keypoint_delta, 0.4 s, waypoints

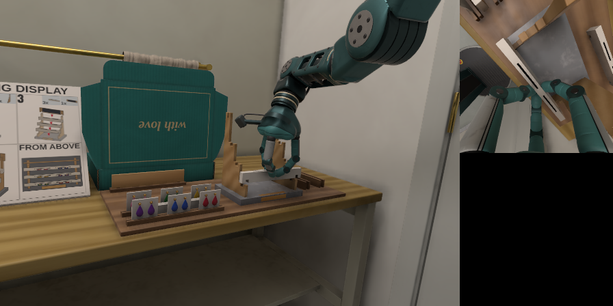R 119 175 703, 0 99 12, 53 -10 84, 7, tips 0 -9 147, 16 9 151, -8 4 148. Base. Camera 254, 1 19 98, 100 -6 0

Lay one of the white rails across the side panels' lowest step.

R494502506504499505497501493t500511493i474485483m518490486 B500500500
